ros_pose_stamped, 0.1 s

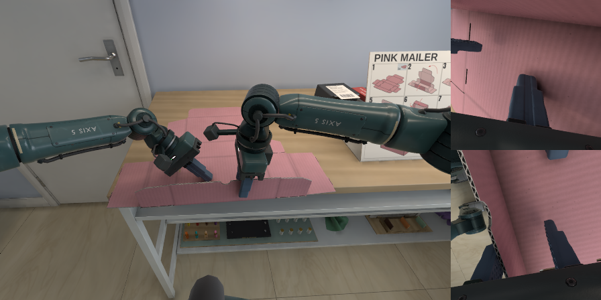R 442 -70 40, 0 11 -99, 100 0 0, 45. L 494 15 17, -13 -68 -72, 1 73 -69, 0. Base. Head -4 40. Camera 113 -6 425, 76 -5 -64, -7 -100 0
right_pose: {position: {x: 0.4419, y: -0.0698, z: 0.0398}, orientation: {x: -0.708, y: -0.705, z: -0.039, w: 0.038}}
right_gripper: {position: 0.0446}
left_pose: {position: {x: 0.4943, y: 0.0150, z: 0.0169}, orientation: {x: -0.027, y: -0.928, z: 0.368, w: 0.059}}
left_gripper: {position: 0.0000}
base: {forward: 0.0000, left: 0.0000, turn_left: 0.000}
head: {pan: -0.071, tilt: 0.699}

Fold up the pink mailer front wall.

right_pose: {position: {x: 0.4349, y: -0.0703, z: 0.0288}, orientation: {x: -0.708, y: -0.704, z: -0.037, w: 0.039}}
right_gripper: {position: 0.0301}
left_pose: {position: {x: 0.4908, y: 0.0155, z: 0.0108}, orientation: {x: -0.028, y: -0.930, z: 0.361, w: 0.066}}
base: {forward: 0.0000, left: -0.0001, turn_left: 0.000}
